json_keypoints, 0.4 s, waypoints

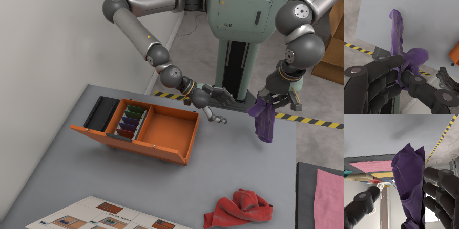R 545 10 187, 1 82 -57, -100 1 0, 59, tips 0 -39 145, 23 38 147, 0 37 147, -23 38 147. L 536 144 285, -17 -6 -98, 35 -94 0, 0, tips 0 7 144, 23 -7 145, 0 -11 147, -23 -6 145. Base. Camera 1040 26 896, -51 -23 -83, -29 95 -9
{"right": {"points": [544.4, -88.8, 255.8, 584.8, 9.5, 187.5, 506.1, 10.2, 187.3], "thumb": [0.0, -39.1, 144.9], "index": [23.0, 37.5, 146.7], "middle": [0.0, 37.4, 147.0], "ring": [-23.0, 37.6, 146.8]}, "left": {"points": [556.0, 151.4, 403.4, 539.1, 134.9, 285.3, 532.1, 154.0, 285.4], "thumb": [0.0, 7.0, 143.5], "index": [23.0, -6.6, 145.1], "middle": [0.0, -11.0, 147.1], "ring": [-23.0, -6.1, 145.2]}, "base": [0.0, 0.0, 0.000]}

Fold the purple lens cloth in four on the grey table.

{"right": {"points": [544.1, -88.9, 255.0, 581.9, 9.3, 186.6, 508.5, 10.0, 186.4], "thumb": [0.0, -35.9, 145.0], "index": [23.0, 34.4, 146.8], "middle": [0.0, 34.3, 147.1], "ring": [-23.0, 34.4, 146.8]}, "left": {"points": [555.7, 154.5, 404.4, 540.3, 136.7, 286.3, 531.5, 154.7, 286.4], "thumb": [0.0, 4.7, 142.6], "index": [23.0, -6.9, 145.3], "middle": [0.0, -5.8, 145.2], "ring": [-23.0, -5.9, 145.2]}}
